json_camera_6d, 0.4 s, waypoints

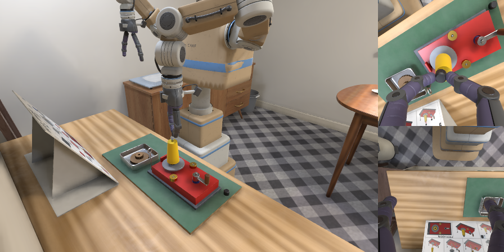R -251 -313 990, 1 88 47, 68 34 -65, 126, tips 0 -74 146, 0 74 147. L -46 16 702, 1 88 47, 31 45 -84, 13, tips 0 15 146, 0 -15 147. Base. Camera 522, 0 -88 -47
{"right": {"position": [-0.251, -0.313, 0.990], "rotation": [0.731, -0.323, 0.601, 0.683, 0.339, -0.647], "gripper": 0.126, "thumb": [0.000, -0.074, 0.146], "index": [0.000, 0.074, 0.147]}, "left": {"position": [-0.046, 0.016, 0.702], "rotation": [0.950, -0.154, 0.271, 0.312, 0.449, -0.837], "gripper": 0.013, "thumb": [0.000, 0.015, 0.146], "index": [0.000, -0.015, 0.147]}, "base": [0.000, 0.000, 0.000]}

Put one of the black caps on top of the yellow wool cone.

{"right": {"position": [-0.251, -0.313, 0.990], "rotation": [0.731, -0.324, 0.601, 0.683, 0.338, -0.648], "gripper": 0.126, "thumb": [0.000, -0.074, 0.146], "index": [0.000, 0.074, 0.147]}, "left": {"position": [-0.054, 0.019, 0.695], "rotation": [0.967, -0.122, 0.222, 0.253, 0.449, -0.857], "gripper": 0.000, "thumb": [0.000, 0.008, 0.143], "index": [0.000, -0.004, 0.143]}, "base": [0.000, 0.000, 0.000]}
